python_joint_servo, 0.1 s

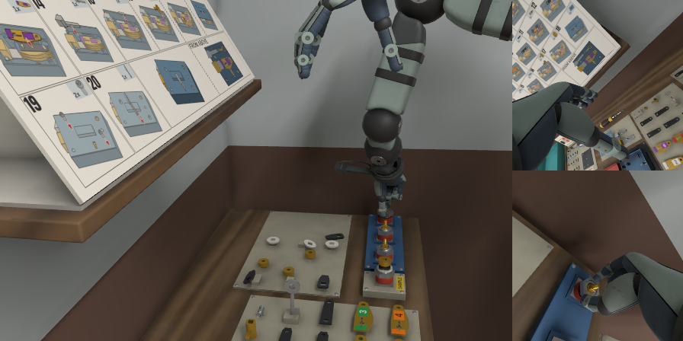R joints 113 22 5 106 51 -6 88, 369 -431 845, 0 0 -100, -37 -93 0, 14, tips 12 21 104, 13 59 105, 5 37 53, -9 36 47. L joints 164 1 45 100 42 -30 7, 487 22 1233, 0 0 -100, -100 0 0, 81, tips 13 10 103, 18 -89 104, 3 -89 105, -11 -90 102. Torso joints 777. Base. Camera 537 585 1320, 10 -93 -34, -99 -9 -6
right.servo_j([1.977, 0.392, 0.092, 1.846, 0.888, -0.097, 1.534])
right.gripper.move(0.014)
right.move_thumb(0.012, 0.021, 0.104)
right.move_index(0.013, 0.059, 0.105)
right.move_middle(0.005, 0.037, 0.053)
right.move_ring(-0.009, 0.036, 0.047)
left.servo_j([2.863, 0.017, 0.790, 1.738, 0.726, -0.524, 0.116])
left.gripper.move(0.081)
left.move_thumb(0.013, 0.010, 0.103)
left.move_index(0.018, -0.089, 0.104)
left.move_middle(0.003, -0.089, 0.105)
left.move_ring(-0.011, -0.090, 0.102)
torso.move(0.777)
base.move(0.000, 0.000, 0.000)

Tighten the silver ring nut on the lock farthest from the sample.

right.servo_j([1.910, 0.441, 0.161, 1.607, 0.970, -0.463, 1.733])
right.gripper.move(0.000)
right.move_thumb(0.014, 0.038, 0.099)
right.move_index(0.015, 0.041, 0.100)
right.move_middle(0.005, 0.038, 0.053)
